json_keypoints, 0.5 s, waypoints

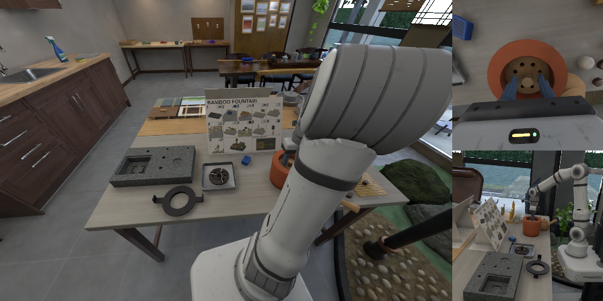R 356 -260 124, 0 0 -100, -24 -97 0, 42. Base. Camera 4 128 606, 71 -19 -68, -27 -96 0
{"arm": {"points": [356.7, -260.4, 244.0, 363.7, -229.7, 124.0, 348.9, -290.3, 123.9]}, "base": [0.0, 0.0, 0.000]}

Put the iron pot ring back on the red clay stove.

{"arm": {"points": [355.8, -190.4, 302.6, 364.0, -154.8, 182.7, 346.9, -225.1, 182.5]}, "base": [-0.2, 0.0, 0.000]}
